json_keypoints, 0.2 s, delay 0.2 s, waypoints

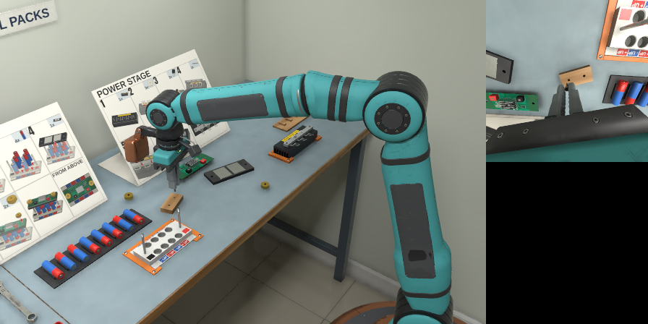R 393 621 63, 0 0 -100, -88 48 0, 8. Camera -718 566 850, 83 -10 -55, -13 -99 -1
{"arm": {"points": [393.0, 620.4, 183.4, 405.6, 614.0, 63.4, 381.0, 627.5, 63.4]}}

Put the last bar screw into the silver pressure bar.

{"arm": {"points": [434.9, 482.6, 253.3, 465.2, 508.1, 139.6, 445.6, 507.6, 136.0]}}
